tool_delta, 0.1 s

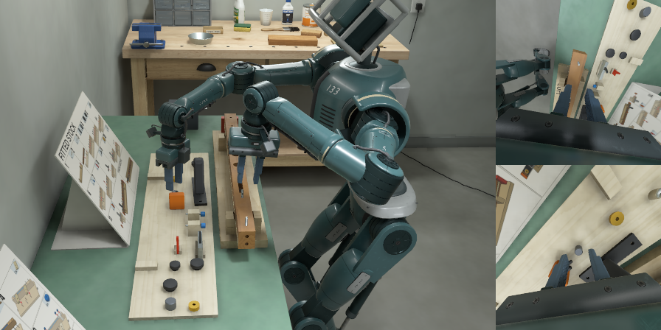R -185 814 1428, -1 100 0, 42 0 91, 38. L 21 651 1176, -10 99 8, -99 -9 -9, 27. Base. Camera 1733, 1 47 88, 100 -3 0

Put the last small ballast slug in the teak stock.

R500500506 L500500500 B500500500
